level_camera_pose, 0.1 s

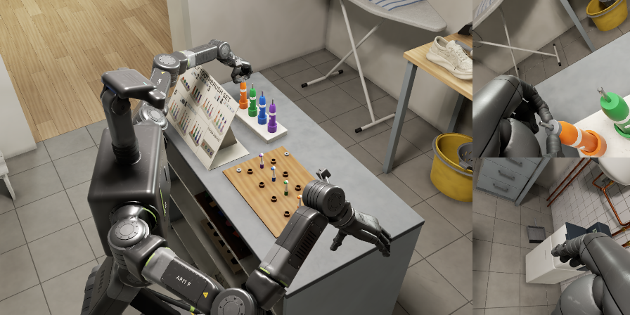R 271 1009 763, 0 100 0, 100 0 4, 96, tips 15 -12 123, 21 106 124, 4 106 125, -13 107 122, -28 104 102. L -7 1242 1816, 0 100 0, -78 0 -63, 6, tips 17 -31 106, 18 -60 108, 7 -44 68, -10 -42 60, -22 -40 54. Base. Camera 1398, -2 68 73, 100 3 0
R568752441500600500600500504096t500500500i500500500m500500500r500500500l500500500 L498810704500600500422500437006t500500500i500500500m500500500r500500500l500500500 B500500500

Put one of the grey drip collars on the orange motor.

L498810704500600500422500437008t500502500i500499500r500500499l501500499
